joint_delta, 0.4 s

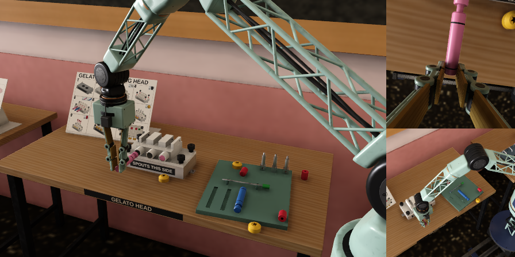R joints 20 54 84 0 42 71, 875 -305 101, 0 0 -100, -100 0 0, 22. Torso joints 229. Base. Camera 206 712 765, 32 -86 -40, -93 -36 2

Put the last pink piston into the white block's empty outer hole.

R506501496498502495492 B500500500
